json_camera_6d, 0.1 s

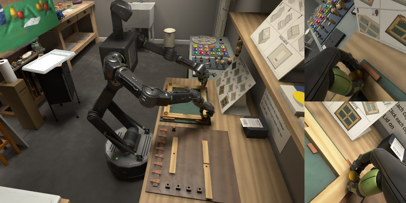R 347 95 1289, 3 79 62, 97 -17 17, 23, tips 15 30 125, 24 69 126, 6 68 125, -10 41 66, -21 39 60. L 404 -124 1565, 3 79 62, -48 55 -68, 24, tips 15 -30 125, 24 -68 126, 6 -71 126, -10 -40 66, -22 -39 60. Base. Camera 926, -3 -79 -61
{"right": {"position": [0.347, 0.095, 1.289], "rotation": [-0.239, -0.592, 0.770, 0.970, -0.170, 0.171], "gripper": 0.023, "thumb": [0.015, 0.030, 0.125], "index": [0.024, 0.069, 0.126], "middle": [0.006, 0.068, 0.125], "ring": [-0.010, 0.041, 0.066], "little": [-0.021, 0.039, 0.060]}, "left": {"position": [0.404, -0.124, 1.565], "rotation": [0.874, 0.281, -0.396, -0.485, 0.548, -0.682], "gripper": 0.024, "thumb": [0.015, -0.030, 0.125], "index": [0.024, -0.068, 0.126], "middle": [0.006, -0.071, 0.126], "ring": [-0.010, -0.040, 0.066], "little": [-0.022, -0.039, 0.060]}, "base": [0.000, 0.000, 0.000]}

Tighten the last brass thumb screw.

{"right": {"position": [0.347, 0.094, 1.289], "rotation": [-0.163, -0.604, 0.780, 0.986, -0.123, 0.111], "gripper": 0.005, "thumb": [0.016, 0.043, 0.120], "index": [0.023, 0.059, 0.123], "middle": [0.006, 0.058, 0.122], "ring": [-0.010, 0.041, 0.063], "little": [-0.021, 0.039, 0.057]}, "left": {"position": [0.404, -0.124, 1.565], "rotation": [0.833, 0.327, -0.446, -0.553, 0.522, -0.650], "gripper": 0.005, "thumb": [0.016, -0.042, 0.121], "index": [0.023, -0.058, 0.124], "middle": [0.006, -0.063, 0.123], "ring": [-0.010, -0.040, 0.063], "little": [-0.021, -0.039, 0.057]}, "base": [0.000, 0.000, 0.000]}
